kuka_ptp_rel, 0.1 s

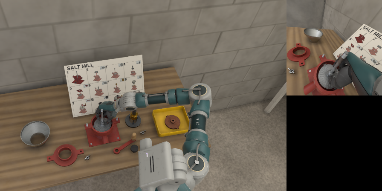R joints 91 53 -110 103 71 -31 46, 572 -110 884, -7 28 -96, 95 32 3, 21, tips 15 22 124, 15 72 126, 6 43 74, -10 39 64, -21 39 58. Torso joints 675. Base. Camera -87 302 2153, 42 -43 -80, -61 -78 10

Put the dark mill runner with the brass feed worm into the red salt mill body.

PTP_REL {A1 0.89, A2 1.99, A3 -0.05, A4 0.89, A5 1.34, A6 -0.59, A7 -2.82}
GRIP(20.1)
SET_little({little_x -0.5, little_y -0.1, little_z 0.9})
